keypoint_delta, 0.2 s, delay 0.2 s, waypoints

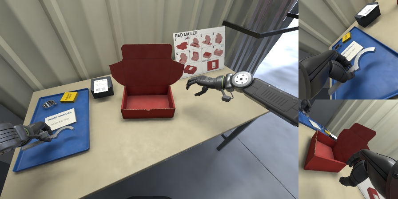R 214 420 447, -35 91 23, -75 -42 51, 39, tips 13 13 104, 17 65 105, 3 65 105, -10 66 102, -23 68 92. L -415 480 233, 0 100 0, 41 0 -91, 11, tips 14 -26 105, 18 -50 106, 4 -49 105, -11 -48 102, -24 -46 92. Base. Head 0 47. Camera 1337, 0 73 68, 100 0 0

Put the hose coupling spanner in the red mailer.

R500500501498499501504503496t500500500r500500500l500500500 L525482504495500509503500490t501477491i499513495m499505498r501504499l500500500 B500500500 E499500
